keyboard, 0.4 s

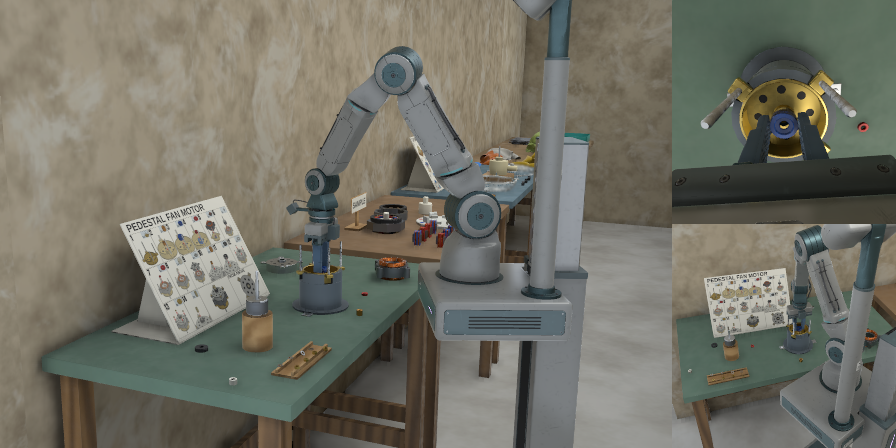R -34 522 1937, -1 100 1, 38 0 92, 29. Base. Camera 1450, 0 21 98, 100 -1 0

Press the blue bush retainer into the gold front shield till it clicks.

> f10 x29
